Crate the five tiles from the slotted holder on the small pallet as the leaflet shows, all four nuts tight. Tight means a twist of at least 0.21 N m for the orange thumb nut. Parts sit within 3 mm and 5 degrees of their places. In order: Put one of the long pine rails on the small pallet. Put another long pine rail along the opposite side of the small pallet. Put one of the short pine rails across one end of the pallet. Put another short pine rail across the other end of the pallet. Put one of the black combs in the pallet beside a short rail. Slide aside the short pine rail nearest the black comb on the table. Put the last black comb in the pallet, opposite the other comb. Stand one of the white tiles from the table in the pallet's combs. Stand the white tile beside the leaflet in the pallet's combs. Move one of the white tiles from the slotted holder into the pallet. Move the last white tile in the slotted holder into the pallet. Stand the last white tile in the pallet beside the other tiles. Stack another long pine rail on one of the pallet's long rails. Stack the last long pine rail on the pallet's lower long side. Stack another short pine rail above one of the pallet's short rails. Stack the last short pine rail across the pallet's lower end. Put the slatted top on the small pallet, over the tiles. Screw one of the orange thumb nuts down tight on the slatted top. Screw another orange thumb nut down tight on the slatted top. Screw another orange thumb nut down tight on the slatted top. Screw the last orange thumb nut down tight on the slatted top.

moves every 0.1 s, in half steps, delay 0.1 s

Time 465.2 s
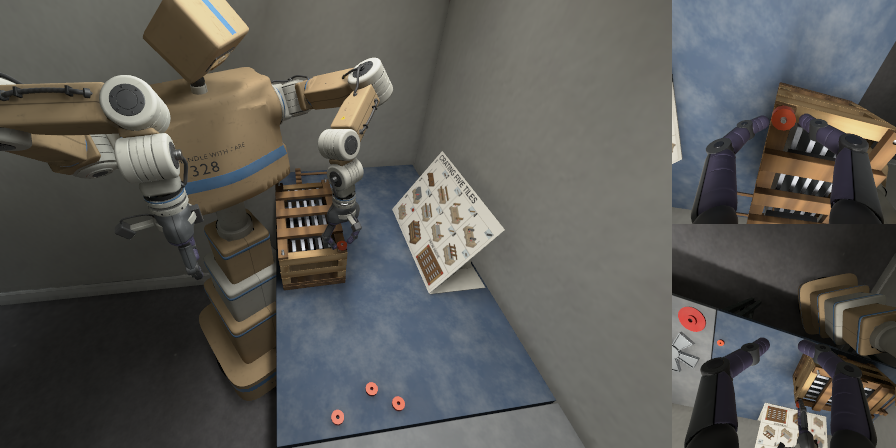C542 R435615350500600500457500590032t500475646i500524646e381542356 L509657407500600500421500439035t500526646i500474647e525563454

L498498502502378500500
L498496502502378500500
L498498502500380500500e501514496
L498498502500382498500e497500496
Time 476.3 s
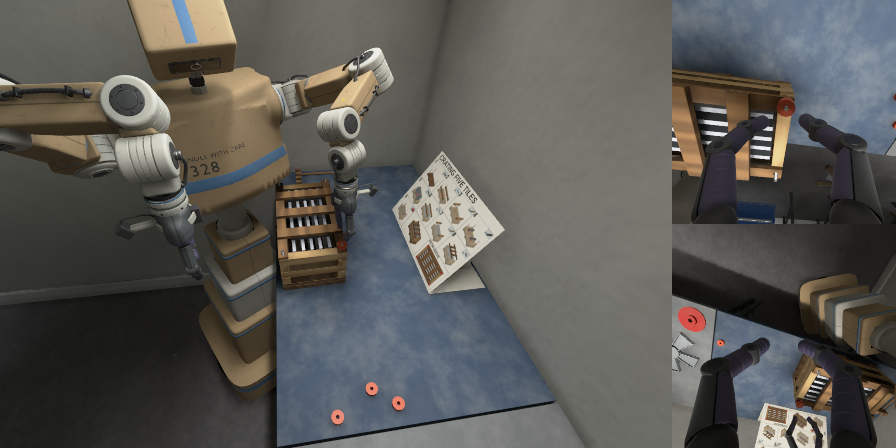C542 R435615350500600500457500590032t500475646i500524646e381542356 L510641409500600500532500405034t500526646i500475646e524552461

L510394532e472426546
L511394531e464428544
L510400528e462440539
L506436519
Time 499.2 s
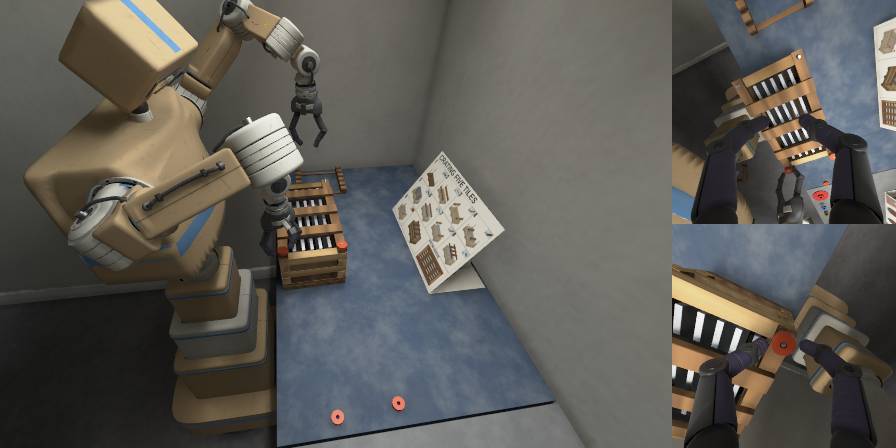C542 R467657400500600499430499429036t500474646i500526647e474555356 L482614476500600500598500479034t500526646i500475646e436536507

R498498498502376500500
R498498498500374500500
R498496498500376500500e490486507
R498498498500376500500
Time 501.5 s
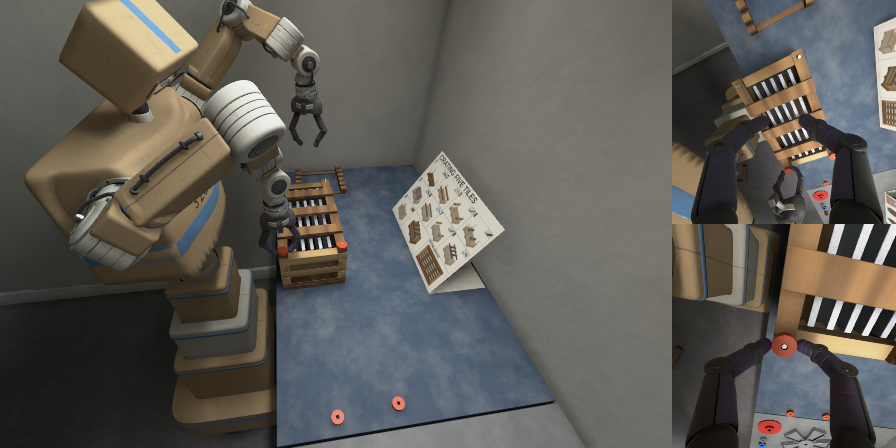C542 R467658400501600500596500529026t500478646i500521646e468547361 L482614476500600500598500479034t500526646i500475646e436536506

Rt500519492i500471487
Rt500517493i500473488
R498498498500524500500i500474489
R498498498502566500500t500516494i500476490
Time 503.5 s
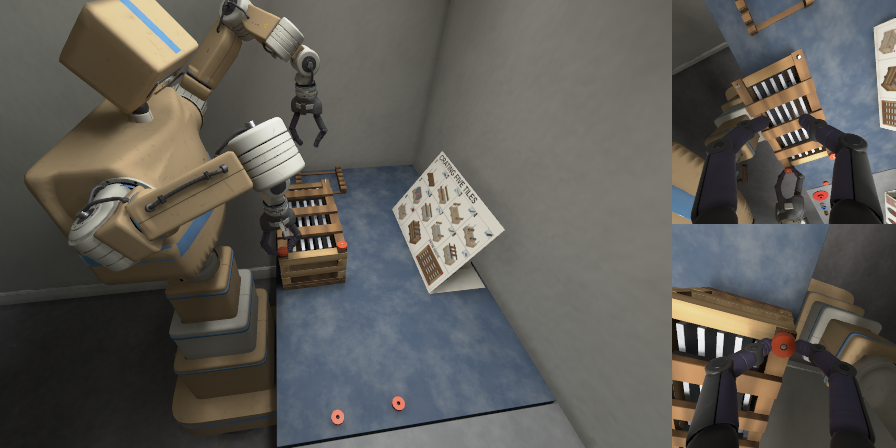C542 R467658400500600499402500483022t500480645i500519646e475558356 L482614476500600500598500479034t500526646i500475646e436536507

R498498496500616498500
R498498496500616498500
R498496496500616498500t500510497i500485495
R498496496502616500500e505512492
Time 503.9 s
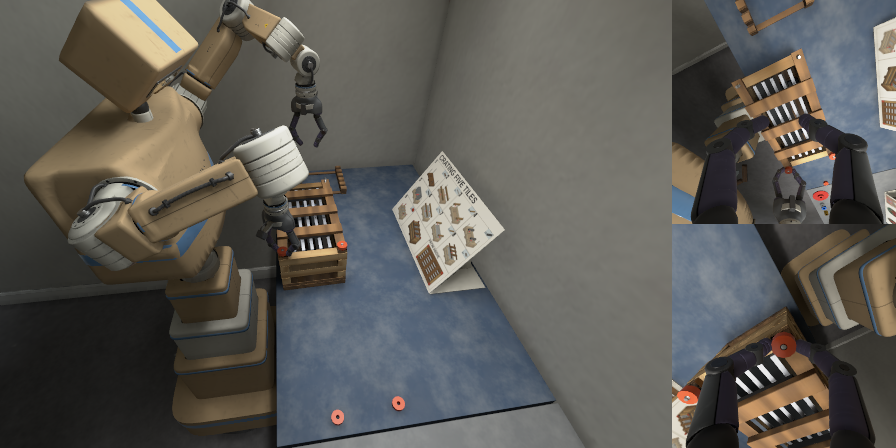C542 R467658400501600499420501560022t500480645i500519646e477561355 L482614476500600500598500479034t500526646i500475646e436536507

R498498496502616500500
R498498496500614500500t500509497
R496496498500614500500t500508497i500486495
R496496498500618498500t500507498i500487496e506512496
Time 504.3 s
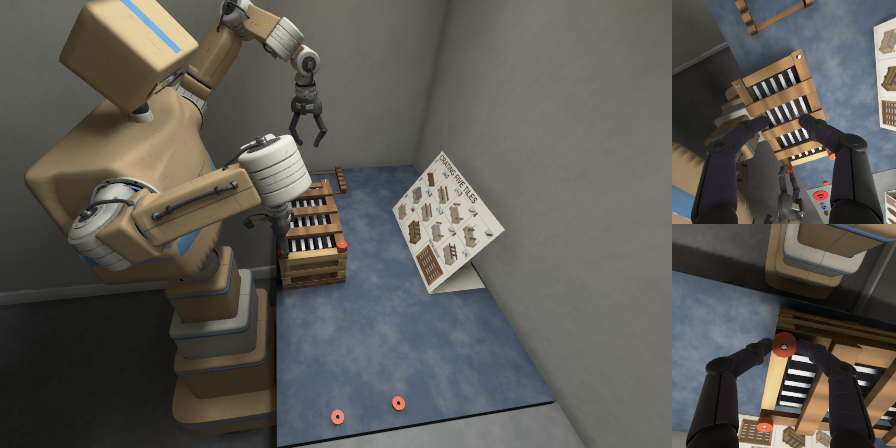C542 R467658400500600499488501599023t500480646i500519646e478564354 L482614476500600500598500479034t500526646i500475646e436536507

R496498496502618498500i500488496
R496498498502616500500t500506498
R496498498500590500500i500489496e504508498
R496496498500546500500i500490497
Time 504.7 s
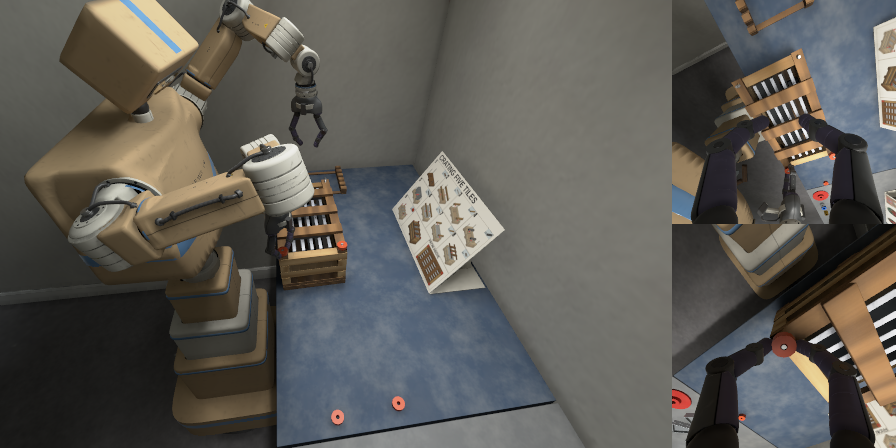C542 R467658400500600500561500579023t500480646i500520646e479566353 L482614475500600500598500479034t500526646i500475646e436536507

Rt500505498
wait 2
R498498498500500500500t500503499i500495498
Rt500500501i500499500
Rt500498500i500502500
Rt500497500i500502500
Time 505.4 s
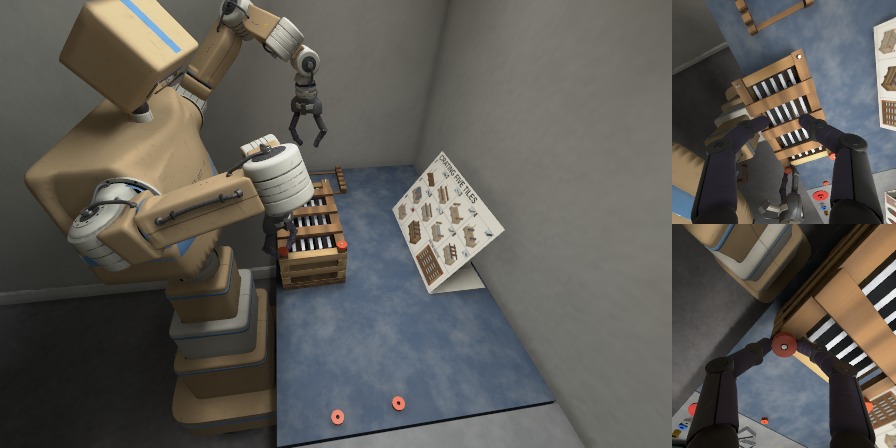C542 R467658400500600500566500576027t500478646i500522647e479566353 L482614476500600500598500479034t500526646i500475646e436536507

Ri500502500
Rt500499500
R498496498500474500500t500498500i500503500
R498492498500428500500t500497500i500503500
R496490498500392502500
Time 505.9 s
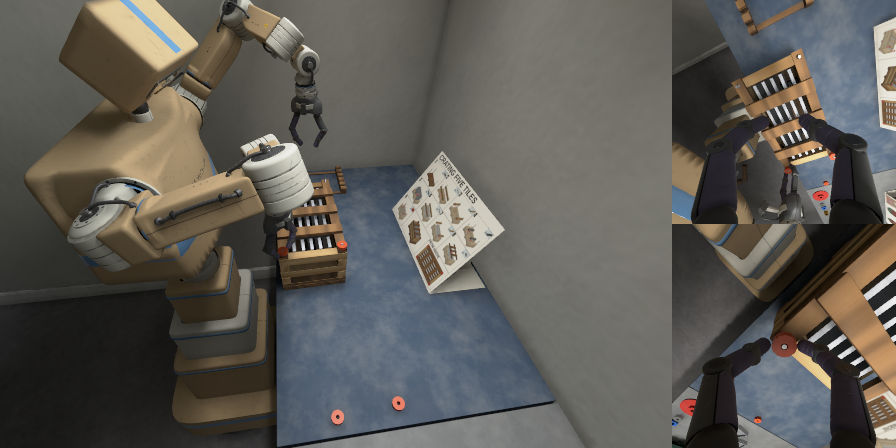C542 R467658400500600500548500588033t500475646i500524647e479565353 L482614476500600500598500479034t500526646i500475646e436536507

R496492498500376502500e494482500
R498496498500374500500e492482505
R498498498500374500500
R498498498500376500500
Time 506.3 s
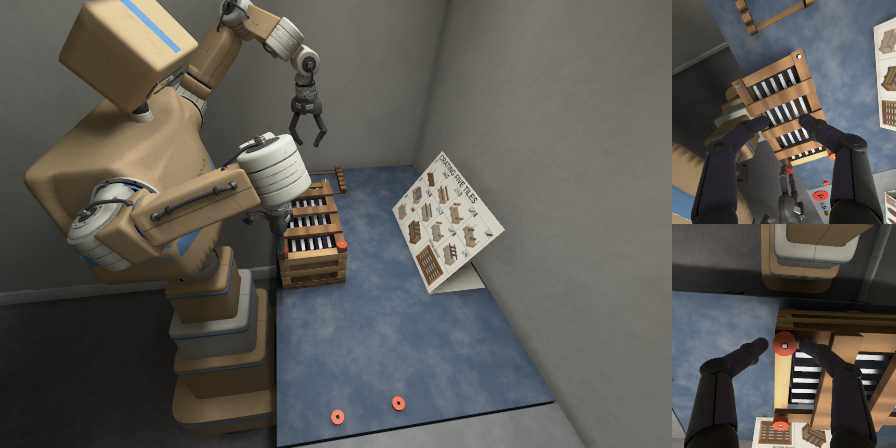C542 R467657400500600500462500593035t500473646i500526647e477562354 L482614476500600500598500479034t500526646i500475646e436536507

R498498498500376500500e494484502
R498498498500376500500
R498498498500376500500
R498498498500376500500
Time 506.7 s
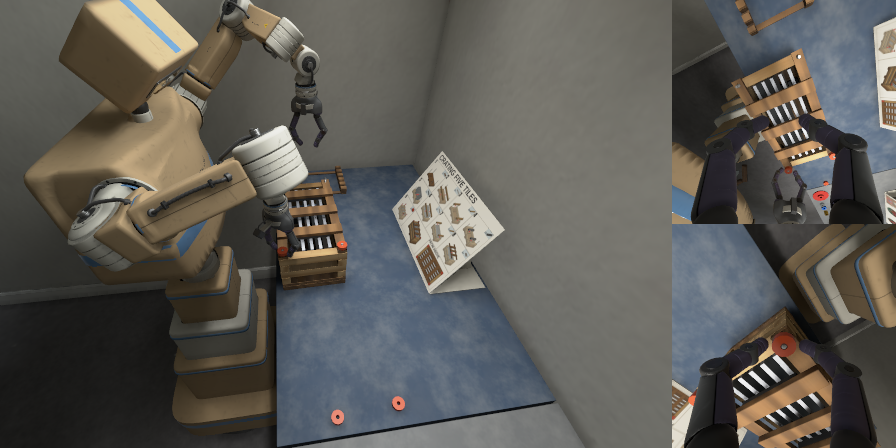C542 R467657400500600500405500531035t500473646i500526647e476559355 L482614476500600500598500479034t500526646i500475646e436536507

R498498498500374500500e492484505
R498496500500376500500
R498496498500374500500
R498496498500374500500
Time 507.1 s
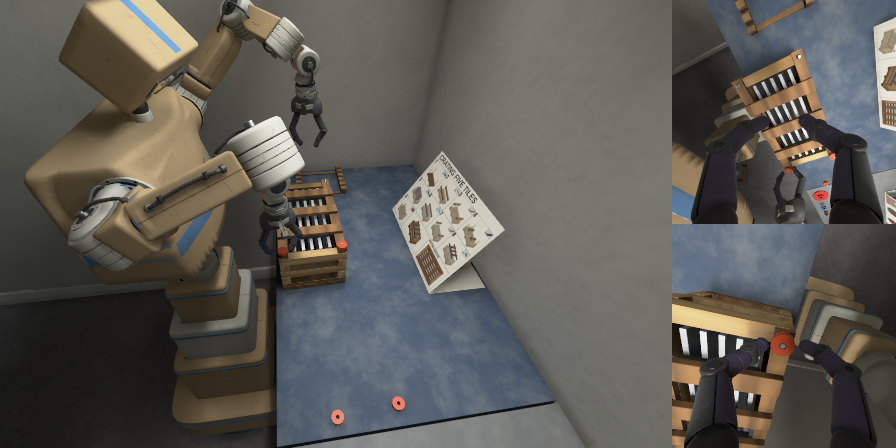C542 R467657400500600499415500447035t500473646i500526647e475556356 L482614476500600500598500479034t500526646i500475646e436536507

R498498498502374500500e490484505
R498498498500374500500
R498498498500376500500
R498498498500378500500
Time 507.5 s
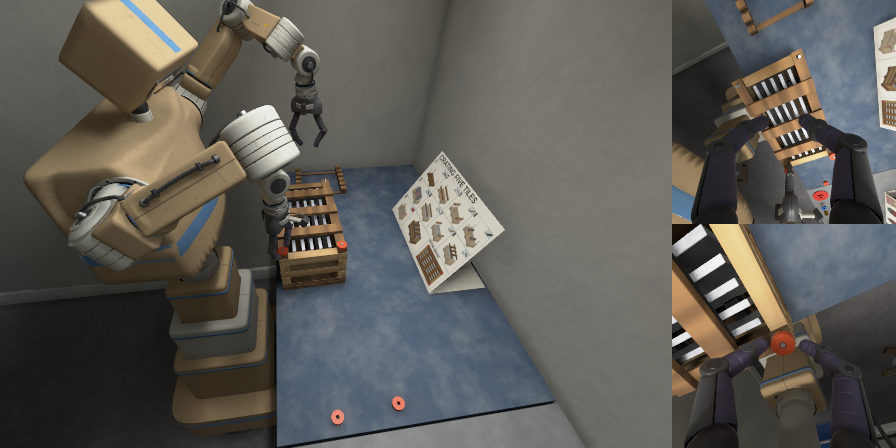C542 R467657400500600500488500401035t500473646i500526647e473553357 L482614476500600500598500479034t500526646i500475646e436536507

R498498498500374500500
R498498498500374500500e490486505
R498498498500376500500
R498496498500374500500
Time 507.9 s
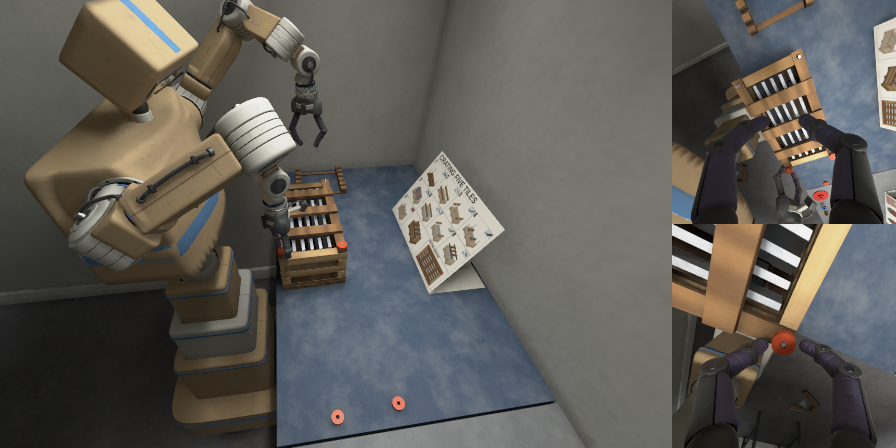C542 R467657400500600500569499427035t500473646i500526647e471550358 L482614476500600500598500479034t500526646i500475646e436536507

R498496498500376502500e490486507
R498500498500376502500
R498504498502376500500
R498504498502402500500
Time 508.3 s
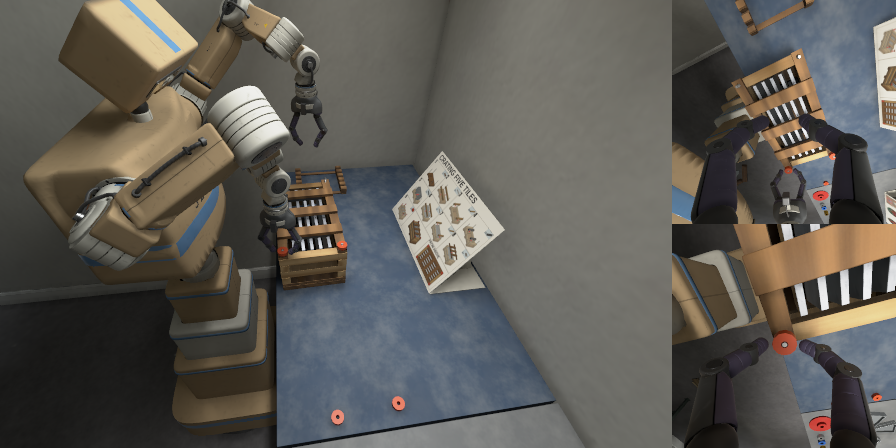C542 R467658400500600500600500507035t500473646i500526647e469548360 L482614476500600500598500479034t500526646i500475646e436536507

R500502498500450500500
R500500498500484500500
hold
hold
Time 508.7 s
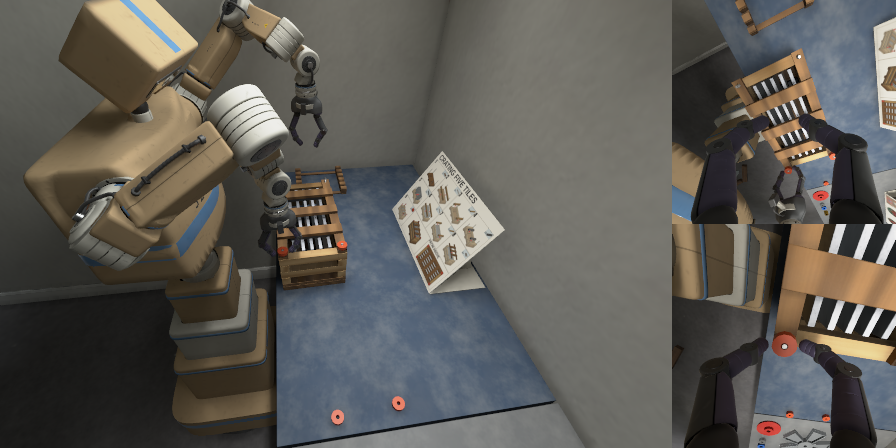C542 R467658400500600500595500530035t500473646i500526647e469548360 L482614476500600500598500479034t500526646i500475646e436536507

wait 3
R498498500t500505500i500495500
hold
Rt500505500i500495500
Rt500503499i500495498
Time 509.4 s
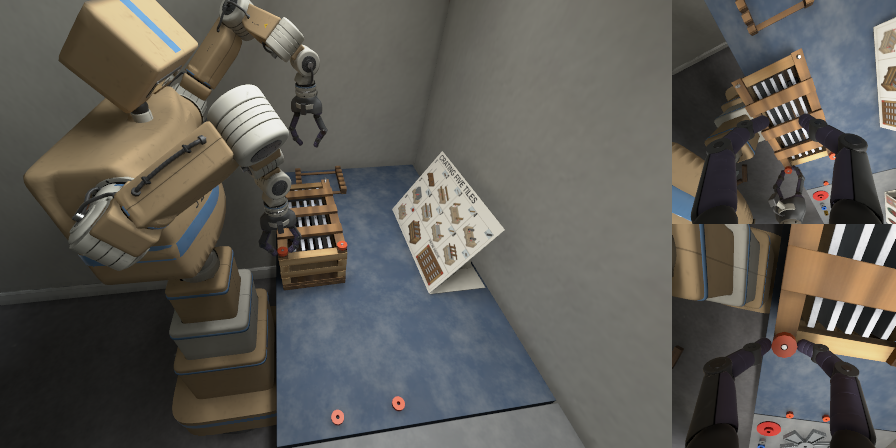C542 R467658400500600500596500530027t500478646i500522647e469548360 L482614476500600500598500479034t500526646i500475646e436536507

Rt500510496i500484494
Rt500517493i500474489
R498498500500524500500t500518493i500473489
R498496500500568500500t500518493i500473488e504506498
R498496498500602500500i500474489
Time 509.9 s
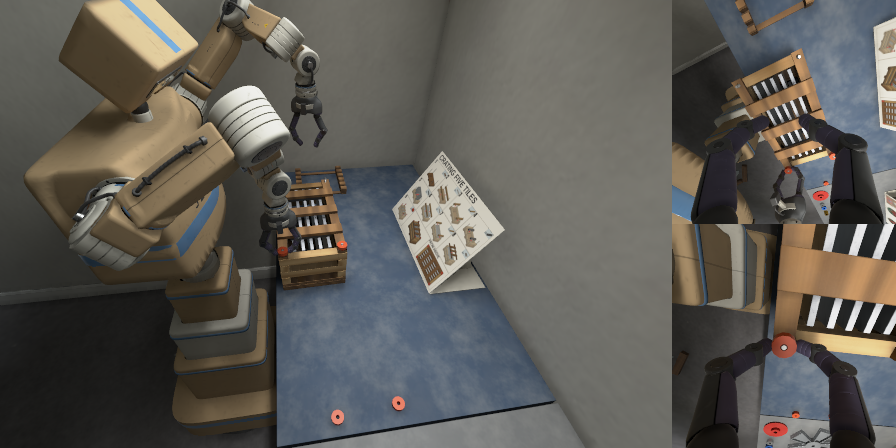C542 R467658400500600500600500509023t500480645i500519646e469549360 L482614475500600500598500479034t500526646i500475646e436536507

R498496498500614500500t500516494i500476490
R498496498500614500500i500477491
R498496498500616500500t500515494i500478491e508512495
R498498498500616500500t500514495i500479492
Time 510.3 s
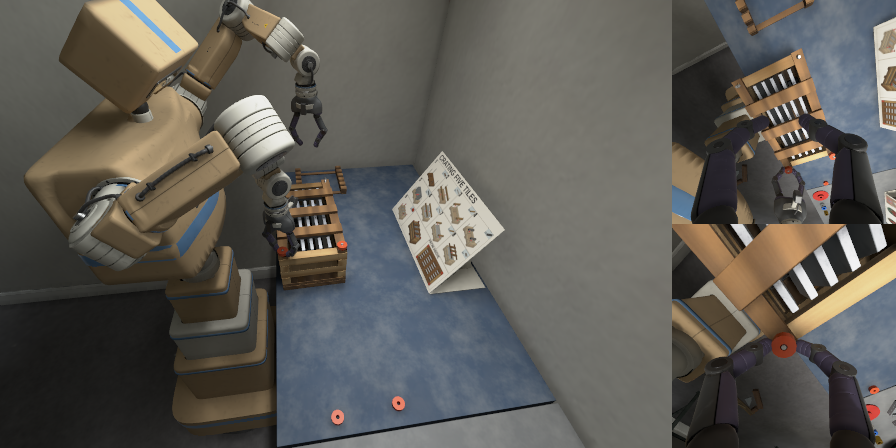C542 R467658400500600500576501434023t500480645i500519646e471551358 L482614476500600500598500479034t500526646i500475646e436536507

R498496498500616500500i500480492
R498496498500614500500
R498498498498616500500t500514495i500481493
R498496498498614500500t500513495e506510498
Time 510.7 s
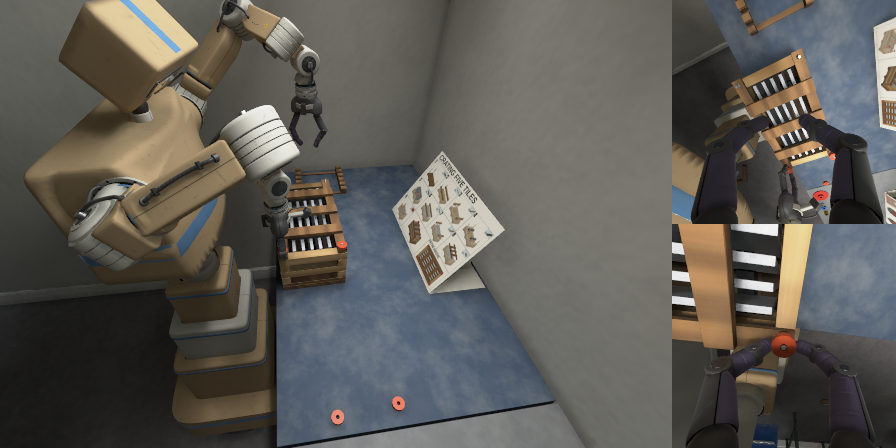C542 R467658400499600500503500400023t500479645i500519646e473554357 L482614476500600500598500479034t500526646i500475646e436536507

R498496498500614500500i500482493
R498496498500616500500
R498496498500618500500
R498498498500616500500e506512498
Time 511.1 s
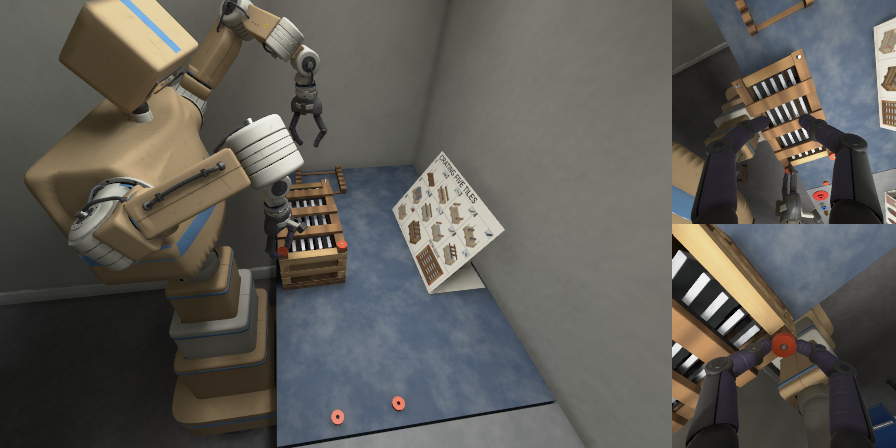C542 R467658400499600500430500429023t500479645i500520646e475557355 L482614476500600500598500479034t500526646i500475646e436536507

R498496498500616500500
R498496498498614500500
R498496498498618500500
R498496498500618500500
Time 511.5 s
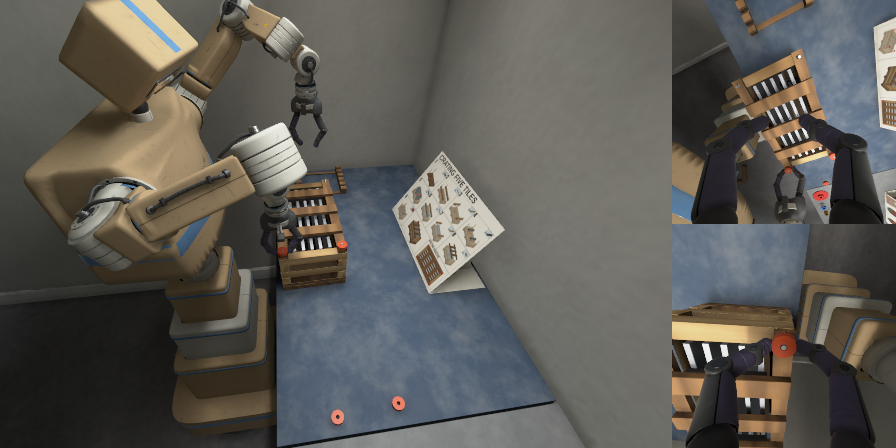C542 R467658400500600500400500504023t500480645i500520646e476560355 L482614476500600500598500479034t500526646i500475646e436536507

R498496498500614500500e506512494
R498496498500614500500
R496496498500614500500
R496496498500616500500e506512496
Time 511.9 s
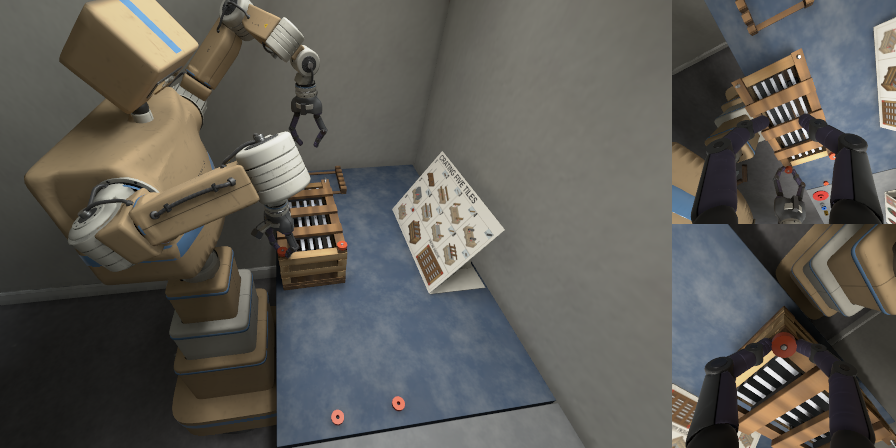C542 R467659400500600500434500575023t500480645i500520646e478563354 L482614476500600500598500479034t500526646i500475646e436536507

R498496498500616500500
R496496498500616500500
R496496498500616500500
R498496498500616500500e504508496
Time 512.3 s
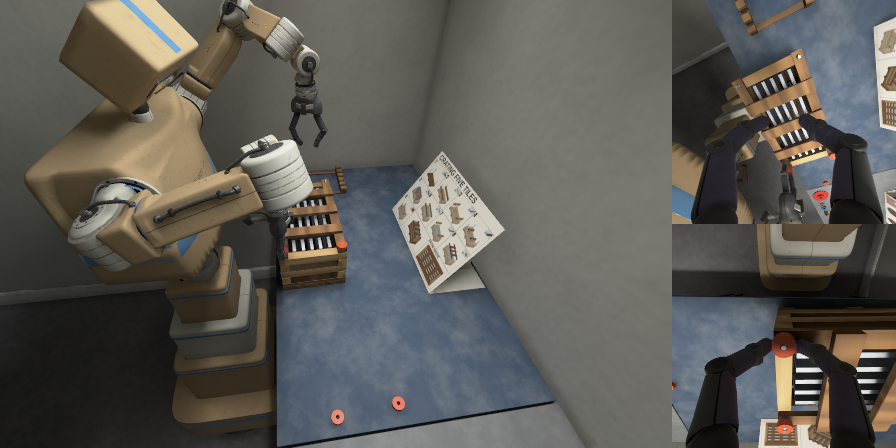C542 R467659400500600500510500600023t500480645i500520646e479566353 L482614476500600500598500479034t500526646i500475646e436536507

R498496498500616500500
R496496498500590500500
R496496498500548500500
hold
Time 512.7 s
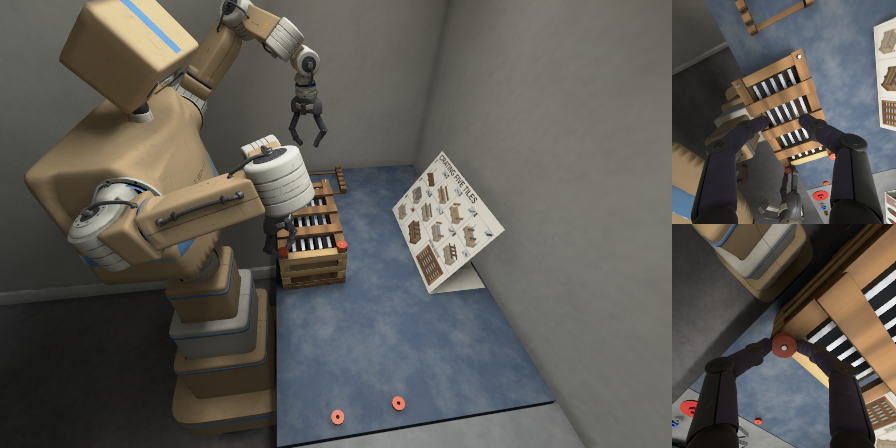C542 R467659400500600500565500576023t500480645i500520646e479567353 L482614476500600500598500479034t500526646i500475646e436536507

hold
hold
Rt500506498i500490497
Rt500499500i500499500
Rt500498500i500502500
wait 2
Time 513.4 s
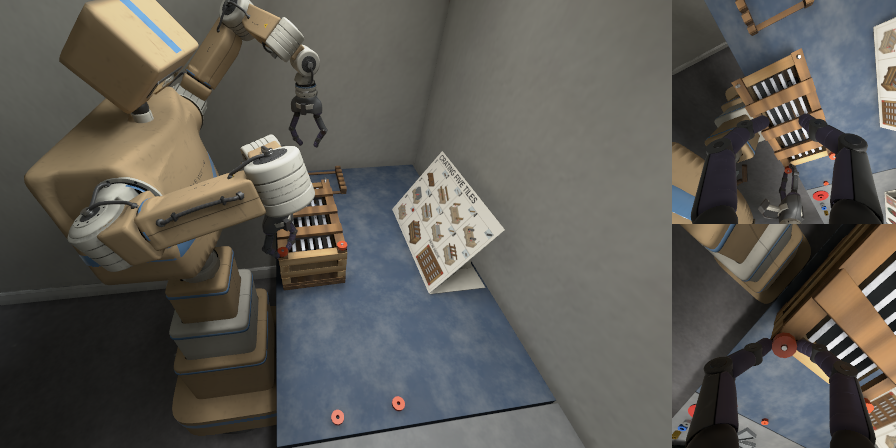C542 R467658400500600500566500575028t500478645i500523647e479567353 L482614476500600500598500479034t500526646i500475646e436536507

hold
R500496498500474500500t500498500i500502500
R498490498500426500500
R498490498502392500500e494482498
R498492500500376500500t500498500i500502500e494480500
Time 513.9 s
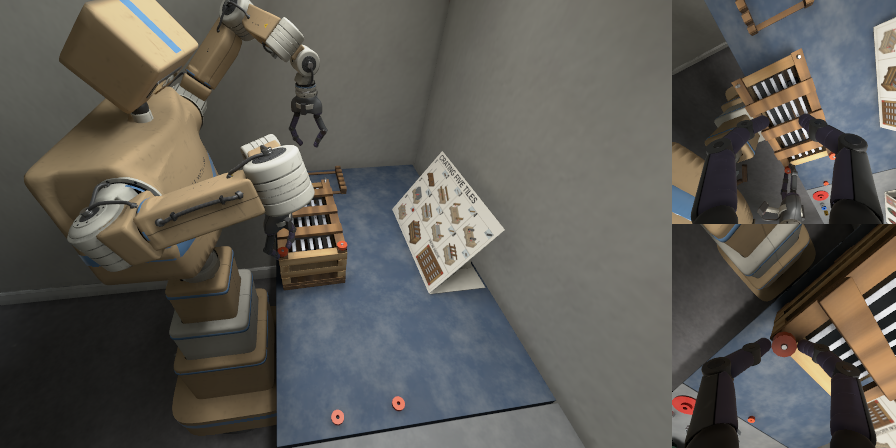C542 R467657400500600500538500592031t500476645i500524647e479565353 L482614476500600500598500479034t500526646i500475646e436536507

R498496498500374500500e494484502
R498498500500374500500
R498498498500374500500t500499501
R498498498500374500500e492486506
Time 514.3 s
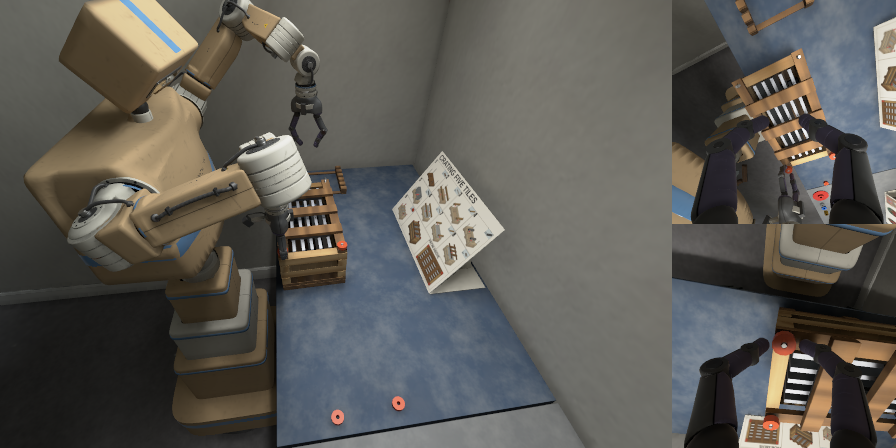C542 R467657400500600500454500589034t500474645i500526647e478562354 L482614476500600500598500479034t500526646i500475646e436536507

R498496498500374500500
R496498498500374500500
R498498498500378500500
R498498498500376500500e492484506
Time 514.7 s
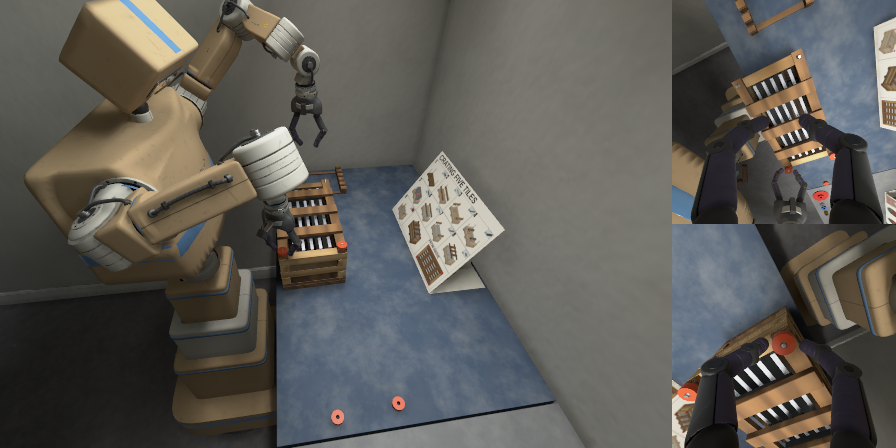C542 R467657400500600500402500520035t500474646i500526647e476559355 L482614476500600500598500479034t500526646i500475646e436536507

R498496500500376500500
R498496500500374500500
R498498498500374500500
R498498498500376500500e490484505
